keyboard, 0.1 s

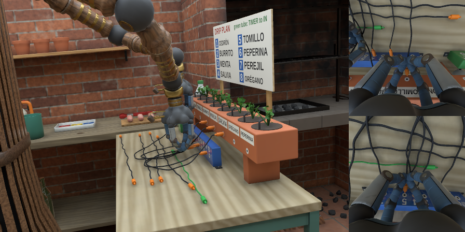R -3 388 1246, 5 100 1, 50 -4 87, 1, tips 0 -10 176, 9 0 175, -1 10 176, -11 -3 176. L 15 301 1434, 5 100 1, -82 4 57, 5, tips 0 13 177, 8 1 175, 1 -12 177, -10 2 176. Base. Camera 434, -2 20 98, 100 9 0

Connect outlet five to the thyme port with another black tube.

R> d2 x1 L> d2 x5
